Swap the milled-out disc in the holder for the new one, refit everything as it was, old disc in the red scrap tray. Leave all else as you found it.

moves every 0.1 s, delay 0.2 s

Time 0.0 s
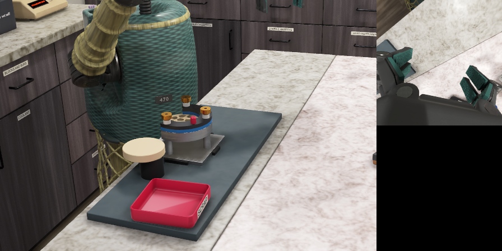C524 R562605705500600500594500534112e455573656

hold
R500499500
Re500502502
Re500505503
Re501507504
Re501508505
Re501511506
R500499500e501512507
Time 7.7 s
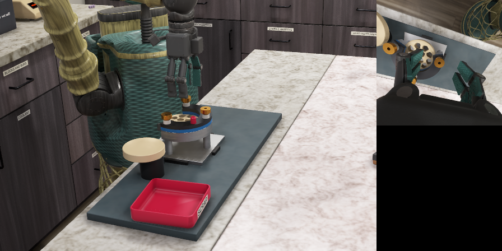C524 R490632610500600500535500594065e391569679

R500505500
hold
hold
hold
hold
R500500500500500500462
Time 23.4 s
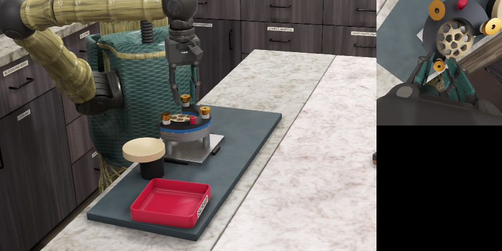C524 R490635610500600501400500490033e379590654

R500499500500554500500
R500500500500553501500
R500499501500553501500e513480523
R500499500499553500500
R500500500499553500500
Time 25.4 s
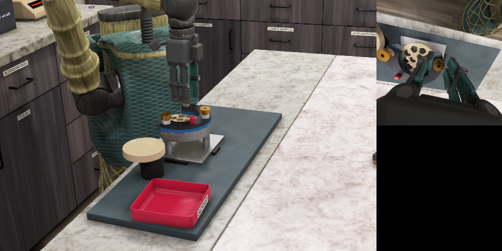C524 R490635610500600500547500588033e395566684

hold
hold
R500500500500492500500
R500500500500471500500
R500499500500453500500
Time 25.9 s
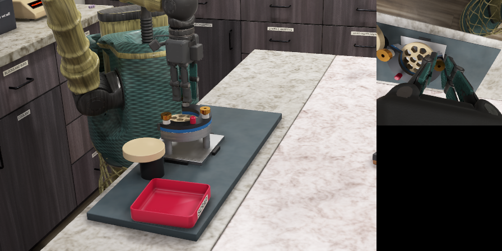C524 R490635610500600500545500589021e395566684

R500499500500447500500
R500499500500447500500
R501499500500446500500
R501499500500446500500
R500499500501446499500
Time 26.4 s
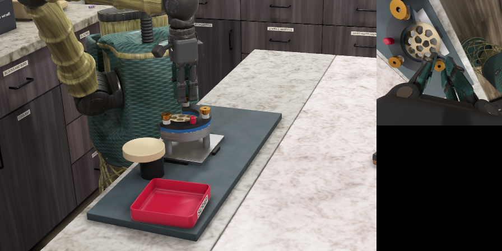C524 R490635610500600500460500591021e387574671

R500499500501447499500
R500499501500447500500e489524475
R500499501500446500500
R500499500501446500500
R500499500501446500500
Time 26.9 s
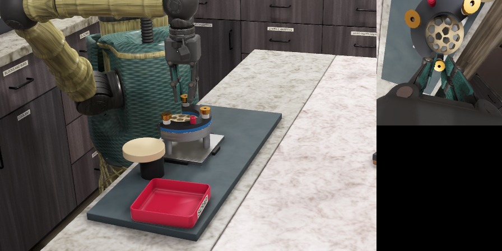C524 R490635610500600499401500513021e380586657

R501499501501447500500
R501500500500447500500
R500500500500446500500
R500499501501446500500
R501500500501447500500
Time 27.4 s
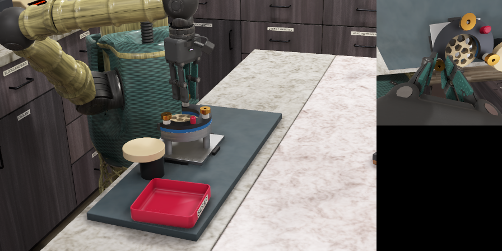C524 R490634610500600500445500417021e377600645

R501500500500447500500
R500500501500446500500e501521485
R500499501500446500500
R500500500500446500500
R501499501500446500500
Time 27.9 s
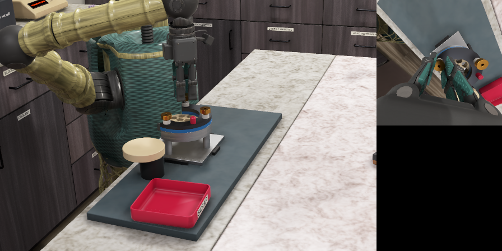C524 R490634610500600500533500405021e377608639

R501500501500447500500
R501500500500447500500
R500500500501446500500e505518488
R500500500500446500500
R501500500500446500500
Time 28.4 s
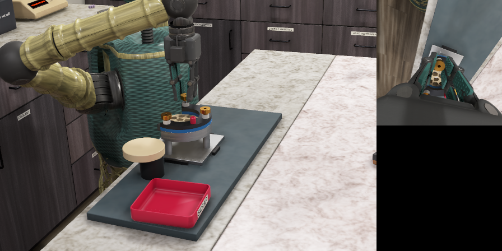C524 R490634610500600500599500488021e379619631

R501499501500446500500
R501499501500447500500e507517490
R500500500500447500500
R500500500500448500500
R501499501500455500500
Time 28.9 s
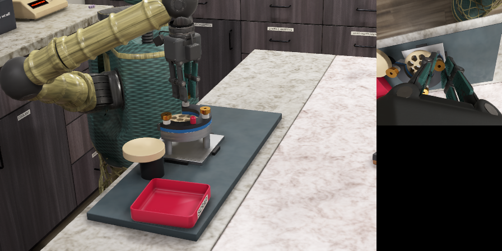C524 R490633610500600500570500572021e382626627

R501499501500475500500
Re500497501
R500500500500499500500
hold
hold
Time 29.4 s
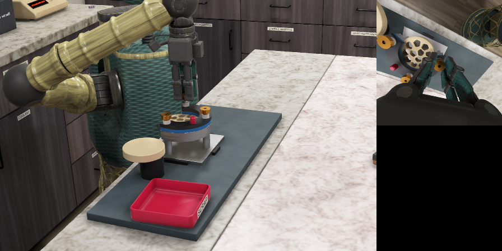C524 R490633610500600500525500597021e384630625

hold
R502491500500508500500e499482508
R506483499500518500500e499461519
R515481498499529500500e508458520
R523485495499538500500e519468514
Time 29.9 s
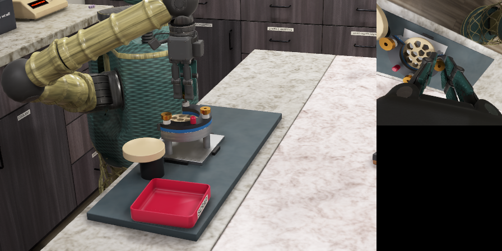C524 R491630610500600501537499593021e383622629

R532491491500545500500
R540496489500551500500
R545499489499554500500
R546503488499555500500
R539510490499555500500
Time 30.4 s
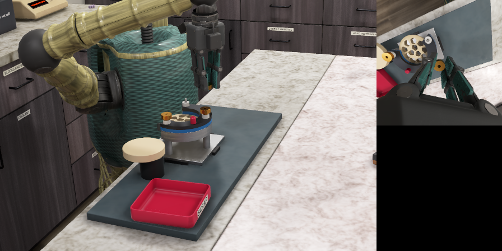C524 R507626606500600501591500541021e395610634

R529519492499554500500
R521526494499553500500
R515532496499552500500
R511536497499550500500
R508538499500550499500
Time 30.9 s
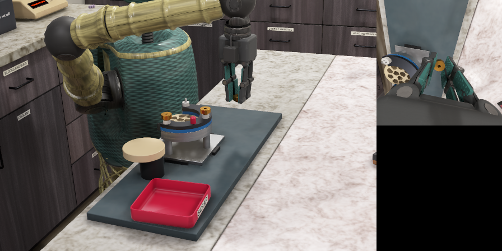C524 R524635602499600500582501443021e412604639

R505539500500549499500
R502536500500544500500
R501531500500535500500e498502499
R501522501500520500500e497505497
R500513500500507500500e498505497
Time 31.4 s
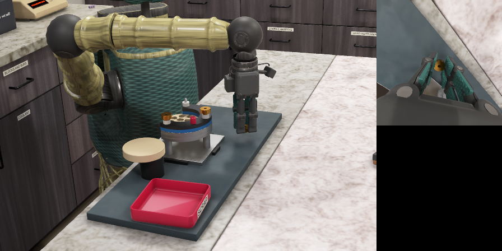C524 R527657602500600500503500400021e413603639

R500505500
R500501501
hold
hold
R500501501500500500517
hold
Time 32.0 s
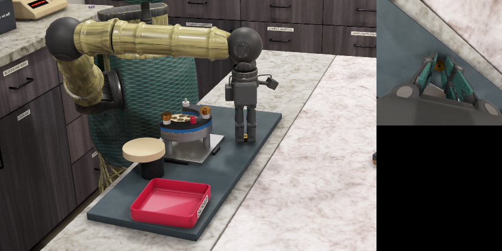C524 R527660602500600500496500400021e413604639

hold
hold
R500493500500502500500
R500483500500506500500
R500472500500519500500
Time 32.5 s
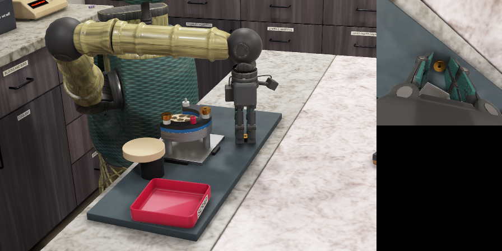C524 R527660602500600500495500400038e413604639

R499464500500537500500
R497459499500549500500
R495459499500553501500
R493462498500554501500
R490465496500555500500
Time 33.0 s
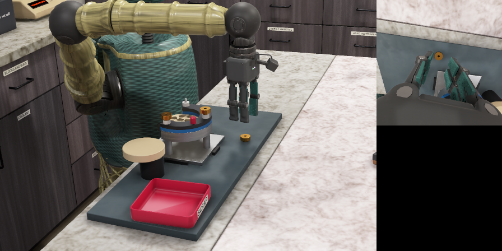C524 R526643601500600500440500420038e415595646

R484469495500555500500
R478475493500555501500e498477525
R471484490500555501500e493479524
R463492488499555501500e486481522
R457498486499554500500e483484521
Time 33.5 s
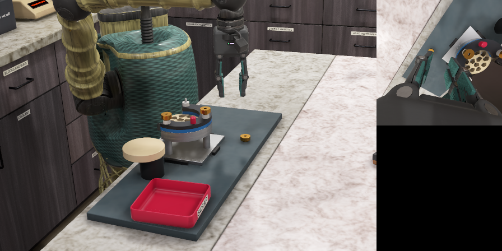C524 R516626597500600501402500522038e415580662

R456499485500554500500e484485520
R456499485500555501500e488486520
R456500486500555501500e491486520
R458503487500554501500e495487520
R462506488500554501500
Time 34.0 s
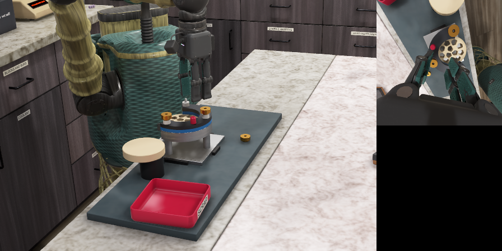C524 R495626589500600500460500592038e408573670

R471511490500550501500e497494511
R482517494500541501500e487502498
R491519496500528501500e484506492
R497516498500512500500e491504494
R501509501e497501498
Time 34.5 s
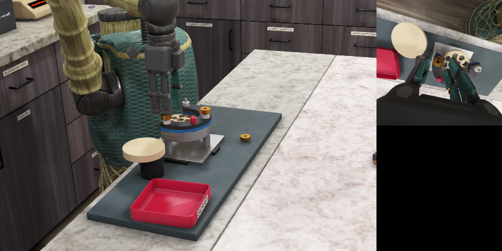C524 R479633583500600501549499587038e402570675

R501503502e499500500
hold
R500500500
hold
hold
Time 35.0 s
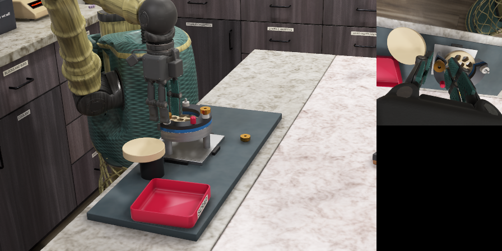C524 R478635583500600501551499586038e401570675

R500500500500500500462
R500500500
hold
hold
R500499500500496500500
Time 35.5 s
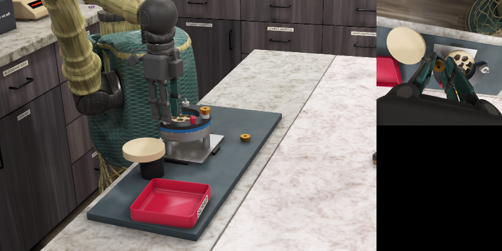C524 R479635583500600501551499586023e401570675

R500499500499477500500
R500499500499457500500
R500500500500447500500
R501500500500445500500
R501499501500445500500
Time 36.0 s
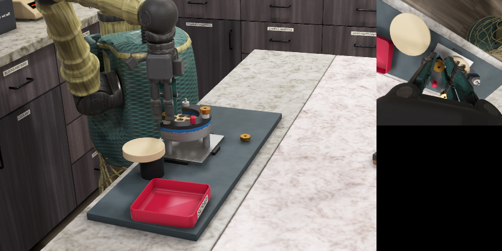C524 R478635583500600500498500600023e394575668

R501499501500445499500
R501500501501445499500
R501500501501445499500
R501500501501445499500
R501500502501445499500
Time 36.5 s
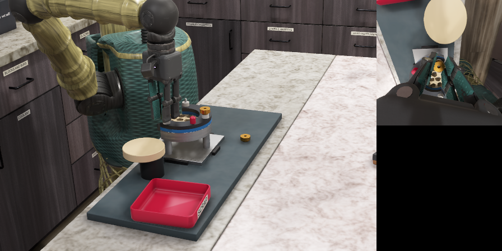C524 R479635583499600500418500558023e386583660

R501500502500444500500
R500500502501445500500
R500500502501445500500
R500500502501445500500
R499500502501445500500
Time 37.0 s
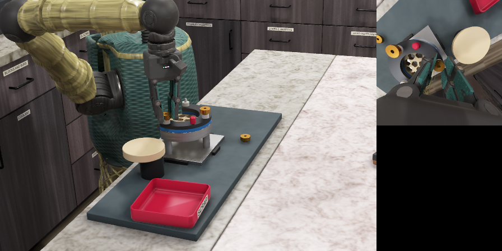C524 R479635583500600499409499459022e380593650

R499500501501445500500
R499500501501446500500
R499500501501447500500
R499500501501448500500
R499500501501448500500
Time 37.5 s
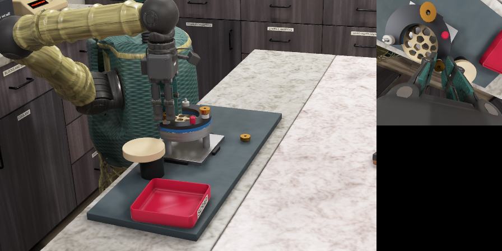C524 R479635583500600499489499401022e377603643

R499500500501447500500
R499500500501447500500
R499500500500447501500
R499500500500448501500
R499500500500448500500
